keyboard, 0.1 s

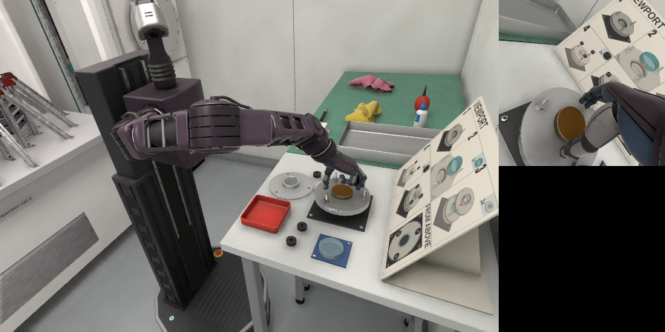R 197 495 631, 0 100 0, 100 0 -9, 68, tips 12 -1 104, 20 80 106, 6 80 105, -8 34 55, -18 33 50. Base. Camera 1432, -6 54 84, 99 10 0

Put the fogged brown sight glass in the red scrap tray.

> f2
